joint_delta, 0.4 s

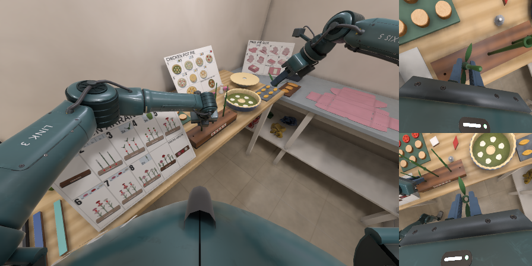R joints 112 49 -109 71 -67 64 -18, 627 -303 293, 40 30 -87, 59 -81 0, 17. L joints 88 3 -108 69 -116 66 84, 602 -11 95, 50 7 -87, 14 -99 0, 18. Torso joints 454. Base. Head 0 46. Camera 110 0 533, 70 0 -72, 0 -100 0

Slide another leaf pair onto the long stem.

R500500500500500500500493 L500502499502499499501518 B500500500
